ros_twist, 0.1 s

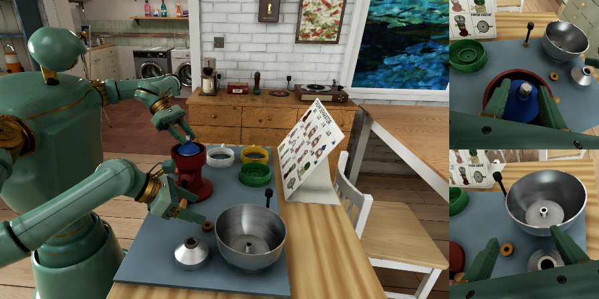R 604 -258 154, 74 30 -60, 37 -93 -1, 76. L 527 11 221, 71 -34 -62, -43 -90 0, 41. Base. Camera 720 -783 593, -8 89 -45, 100 9 1

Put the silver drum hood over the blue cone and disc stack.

right_twist: {linear: {x: -0.045, y: -0.064, z: -0.056}, angular: {x: -0.10, y: 0.15, z: -0.09}}
right_gripper: {position: 0.062}
left_twist: {linear: {x: -0.061, y: 0.025, z: 0.072}, angular: {x: 0.00, y: 0.00, z: 0.00}}
left_gripper: {position: 0.041}
cmd_vel: {linear: {x: 0.000, y: 0.000}, angular: {z: 0.00}}
